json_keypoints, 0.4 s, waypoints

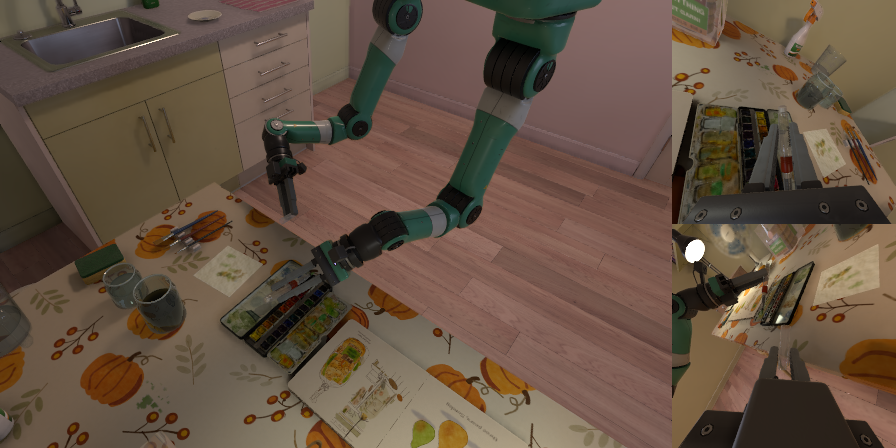R 395 -31 55, 22 88 -43, 53 -48 -70, 16. L 518 212 87, 87 -19 -46, 13 -80 58, 15. Base. Camera 650 703 734, -34 -65 -68, -88 47 -1
{"right": {"points": [368.9, -136.4, 106.5, 385.6, -22.6, 67.7, 404.9, -40.0, 42.1]}, "left": {"points": [413.9, 234.8, 141.2, 520.7, 198.1, 96.9, 516.0, 226.2, 76.3]}, "base": [0.0, 0.0, 0.000]}

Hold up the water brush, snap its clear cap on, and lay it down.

{"right": {"points": [349.7, -76.3, 103.3, 346.8, 42.4, 80.1, 361.7, 33.4, 53.7]}, "left": {"points": [375.9, 190.3, 146.5, 488.1, 152.5, 121.7, 484.1, 169.3, 96.6]}}
